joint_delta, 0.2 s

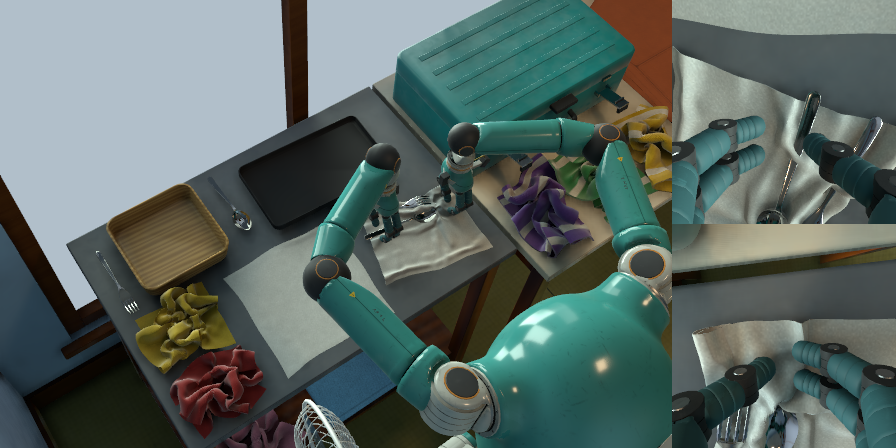R joints 107 56 -70 93 91 -91 -118, 542 -134 806, -4 0 -100, -100 2 4, 12, tips 0 -15 145, 12 14 146, -12 14 146. L joints 114 42 -72 77 -84 95 63, 558 58 830, -11 1 -99, 99 4 -11, 26, tips 0 22 145, 12 -21 147, -12 -21 147. Torso joints 352. Base. Camera -211 707 2466, 43 -29 -85, -53 -85 2

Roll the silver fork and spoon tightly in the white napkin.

R497501501500498506498501i500500500m500500500 L496481502445533537412500t500500501i500500500m500500500 B500500500
